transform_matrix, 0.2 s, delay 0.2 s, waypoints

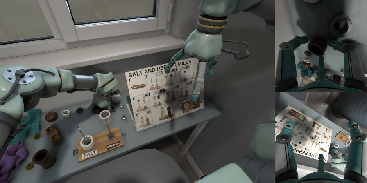R 337 -303 333, 0 0 -100, 0 100 0, 142, tips 0 -82 147, 71 41 147, -71 41 147. L 584 14 26, 25 29 -92, -61 -69 -38, 65, tips 0 28 147, 40 -23 147, -40 -23 147. Base. Head -21 44. Camera 103 -32 585, 67 -26 -70, -36 -93 0
right matrix: -1.000 0.000 -0.003 0.337 0.000 1.000 0.003 -0.303 0.003 0.003 -1.000 0.333; gripper: 0.142; thumb: 0.000 -0.082 0.147; index: 0.071 0.041 0.147; middle: -0.071 0.041 0.147
left matrix: 0.750 -0.612 0.252 0.584 -0.662 -0.692 0.290 0.014 -0.004 -0.384 -0.923 0.026; gripper: 0.065; thumb: 0.000 0.028 0.147; index: 0.040 -0.023 0.147; middle: -0.040 -0.023 0.147
base: 0.000 0.000 0.000
head: -0.367 0.770

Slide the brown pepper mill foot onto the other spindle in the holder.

right matrix: -1.000 0.000 -0.002 0.336 0.000 1.000 0.002 -0.304 0.002 0.002 -1.000 0.333
left matrix: 0.748 -0.613 0.253 0.584 -0.663 -0.690 0.291 0.013 -0.004 -0.385 -0.923 0.024; gripper: 0.064; index: 0.041 -0.024 0.146; middle: -0.041 -0.024 0.147
